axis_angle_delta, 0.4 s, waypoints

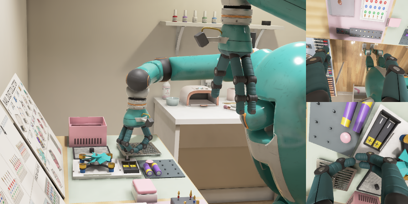R 464 -189 41, 0 -1 -100, 91 42 0, 3, tips 0 -12 129, 12 5 129, -12 12 132. L 383 302 318, 0 0 -100, 0 -100 0, 126, tips 0 75 145, 12 -74 147, -12 -74 147. Base. Camera 746 1070 481, -25 -95 -21, -97 25 4

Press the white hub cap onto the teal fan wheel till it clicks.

right position: 10.3 2.9 2.5; rotation: 0.75 0.14 -0.64 0.6; gripper: 0.0; thumb: 0.0 0.7 -0.3; index: 0.0 -0.2 0.0; middle: 0.0 -1.1 -0.6
left position: 0.1 0.0 0.1; rotation: 0.97 0.00 0.23 0.1
base: 0.0 0.0 0.0
